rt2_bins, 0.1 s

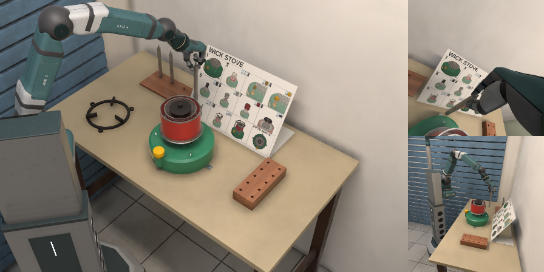R 282 -559 327, 2 -3 -100, 34 -94 4, 3, tips 16 33 124, 16 59 126, 7 45 63. Base. Camera -1178 -327 1427, 70 -13 -70, -18 -98 0

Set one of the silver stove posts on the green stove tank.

0 123 128 116 129 128 127 255 128 128 128 128 128 128 128 128 128 128 128 128
